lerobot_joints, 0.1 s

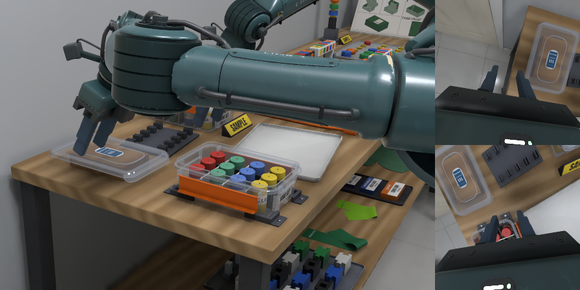R joints 112 24 -119 98 -95 65 -94, 537 -103 860, 38 -7 -92, -19 -98 -1, 40. L joints 93 23 -97 76 71 -73 58, 630 120 856, 43 5 -90, 4 -100 -4, 40. Torso joints 281. Base. Camera 3 802 1213, 46 -81 -36, -86 -50 4
{"right_j1.pos": 112.1, "right_j2.pos": 23.6, "right_j3.pos": -119.3, "right_j4.pos": 97.5, "right_j5.pos": -95.4, "right_j6.pos": 64.5, "right_j7.pos": -94.0, "right_grip.pos": 36, "left_j1.pos": 93.0, "left_j2.pos": 23.2, "left_j3.pos": -97.2, "left_j4.pos": 75.8, "left_j5.pos": 71.3, "left_j6.pos": -72.7, "left_j7.pos": 58.3, "left_grip.pos": 36, "t1.pos": 280.7, "forward.pos": 0.0, "left.pos": 0.0, "turn_left.pos": 0.0}

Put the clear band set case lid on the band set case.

{"right_j1.pos": 110.2, "right_j2.pos": 23.4, "right_j3.pos": -119.6, "right_j4.pos": 92.6, "right_j5.pos": -96.6, "right_j6.pos": 61.4, "right_j7.pos": -105.5, "right_grip.pos": 36, "left_j1.pos": 92.9, "left_j2.pos": 22.1, "left_j3.pos": -98.3, "left_j4.pos": 74.5, "left_j5.pos": 71.5, "left_j6.pos": -71.4, "left_j7.pos": 58.5, "left_grip.pos": 36, "t1.pos": 282.4, "forward.pos": -0.1, "left.pos": -0.1, "turn_left.pos": 0.0}
